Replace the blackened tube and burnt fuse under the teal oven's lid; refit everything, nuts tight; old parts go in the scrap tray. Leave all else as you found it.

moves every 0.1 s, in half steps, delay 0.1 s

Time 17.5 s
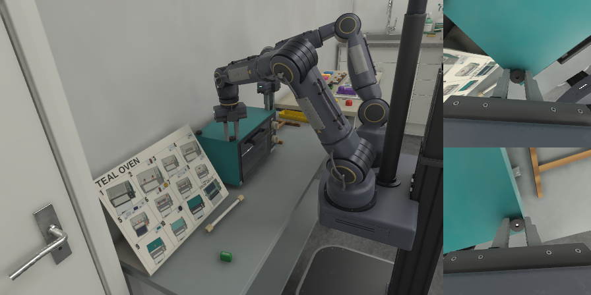C527 R545625577501600500570500571024e619544563 L501625505500600500598500520024e543545442

hold
R502498499500498503500 L502500499500498500500
R502498499500484503500 L502500499500484500500
R502498499500468500500 L502500499500468500500
R502498499500460500500 L502500499500460500500
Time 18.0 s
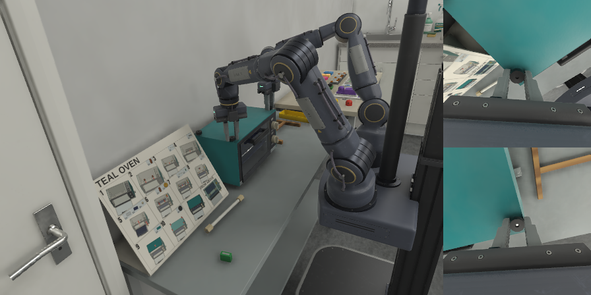C527 R545625577500600500565500576023e619544563 L501625505500600500596500527024e543545442

R502498499500458500500 L502500499500458500500
R502498499500460500500 L502500499500460500500
R502498499500462500500 L502500499500462500500
R502498499500462500500 L502500499500460500500
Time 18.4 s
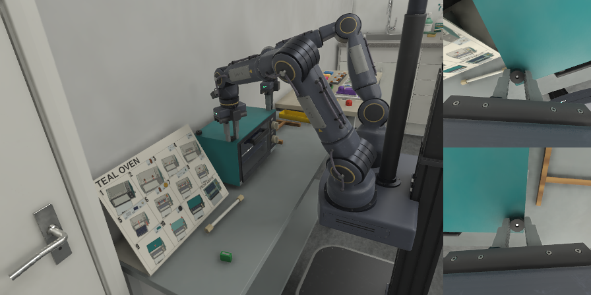C527 R545625577500600500535500593023e619545565 L501625505500600500582500558024e544544443

R502498499500462500500 L502500499500460500500
R502498499500462500500 L502500499500462500500
R502498499500460500500 L502500499500462500500
R502498499500460500500 L502500499500462500500
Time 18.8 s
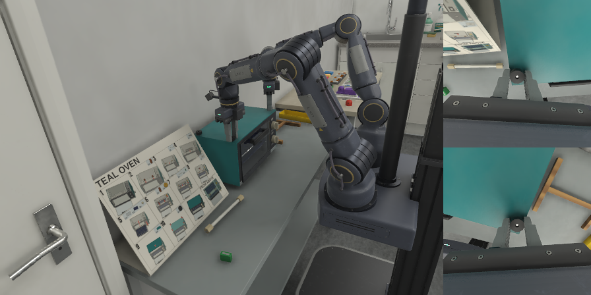C527 R545625577500600500506500600023e620545566 L501625505500600500561500579024e545544444

R502498499500466500510 L502500499500464500510
R503498500500480500506 L502500499500478500505
R503498500500494500500
hold
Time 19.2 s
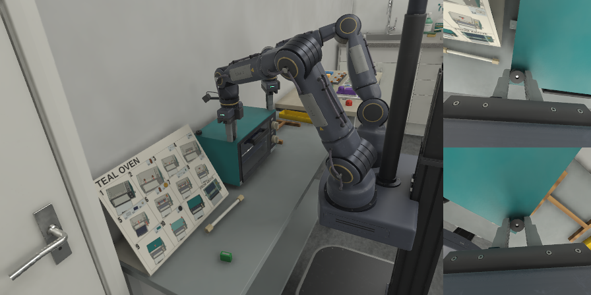C527 R545625577500600500489500599030e620546566 L501625505500600500546500589025e546544444

L502500499500500500500
hold
hold
R501500504 L498498494
R502500510 L495498489
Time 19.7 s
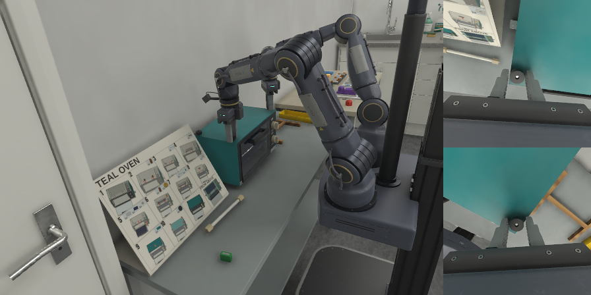C527 R545625577500600500489500599029e620546566 L501625505500600500546500589029e546544444

R514500510 L485498496
R527498508 L475498506
R525498497 L486498515
R509498484 L503498515
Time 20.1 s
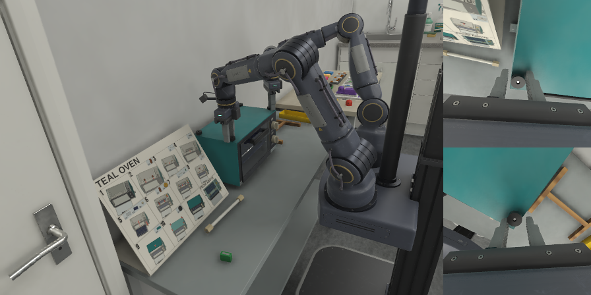C527 R549625578500600500489500599029e623545566 L497625506500600500546500589029e544545446

R475498478 L533498499
R452500487 L549498480
R461500500 L536498475
R489498515498498501500 L505498479
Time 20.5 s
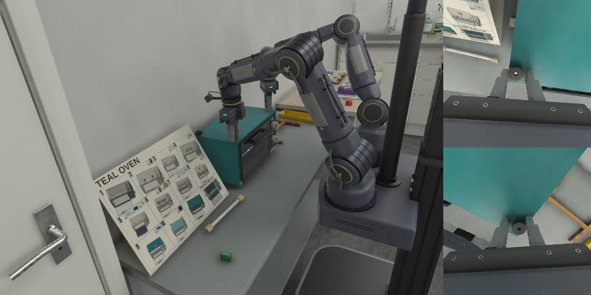C527 R542625576500600500490500599030e619546566 L503625504500600500546500589029e547543444

R528498519 L469498497
R556500510 L451498520
R549500500 L464498525
R516500484 L497498519
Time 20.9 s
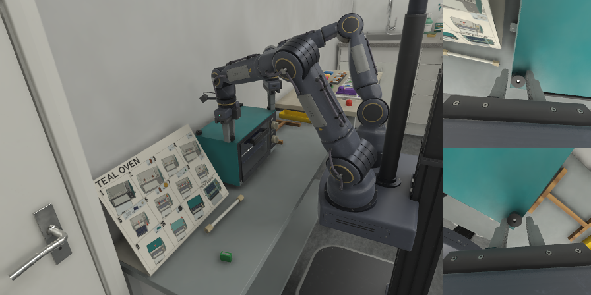C527 R549625578500600500489500599029e624545566 L497625506500600500546500589029e544545447

R472498478 L536498499
R444498486 L558498474
R453498499 L543498470
R485498513 L508498477
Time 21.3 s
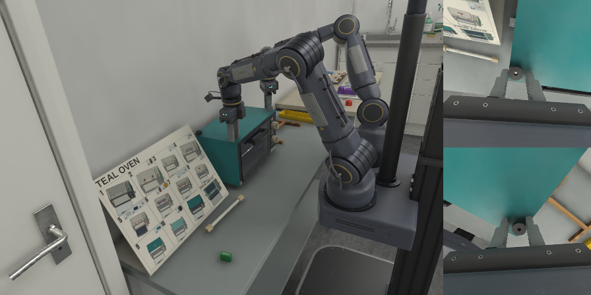C527 R542625576500600500489500599029e618546566 L504625504499600500546500589029e547543444

R532498521 L466500500
R560498512 L447500522
R553498499 L461500528
R520498486 L495500521
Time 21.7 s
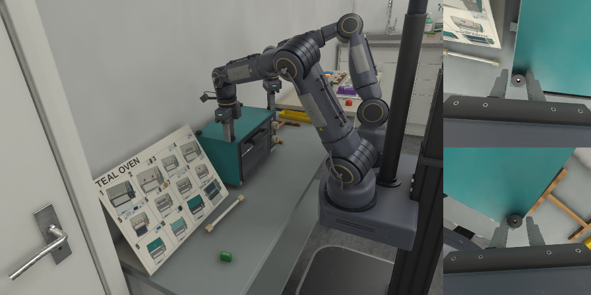C527 R549625578500600500489500599029e624544566 L497624506500600500546500589029e544545447

R472498478 L536498499
R442498484 L558498474
R451498500 L544498469
R485498513 L508498477
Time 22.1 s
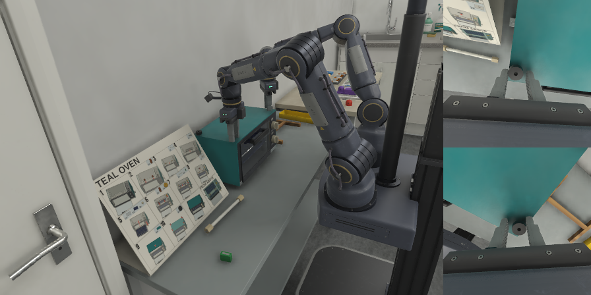C527 R541624576500600500489500599029e616547567 L505625503499600500546500589029e549542442

R532500521 L466498500
R561500511 L446498523
R553500499 L461498528
R519500485 L495498521
